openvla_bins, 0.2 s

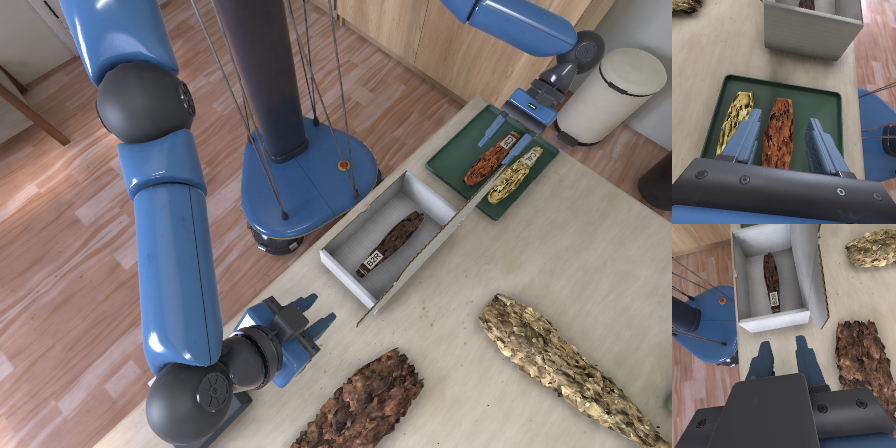R -29 134 517, 48 -14 86, 70 65 -29, 30. L 352 -162 759, -49 72 49, -69 -66 29, 54. Base. Camera 1440, -2 -39 -92

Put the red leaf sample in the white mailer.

128 128 128 128 128 128 80 129 133 142 128 127 126 145 128 128 128
